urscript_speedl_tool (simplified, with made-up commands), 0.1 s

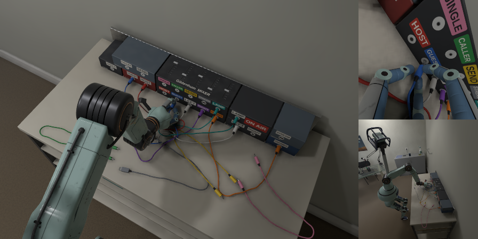R -13 1023 674, 44 45 78, 87 -44 -23, 19, tips 0 -17 146, 16 9 147, -15 9 146. Base. Camera 1046, 1 86 52, 100 -2 0

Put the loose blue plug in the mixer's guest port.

speedl(in_tool([0.000, 0.000, 0.000, 0.00, 0.00, 0.00]), a=5)
rq_move(234)
set_thumb([0.000, 0.021, 0.000])
set_index([-0.027, -0.012, -0.001])
set_middle([0.029, -0.007, -0.005])
set_base([0.000, 0.000, 0.00])
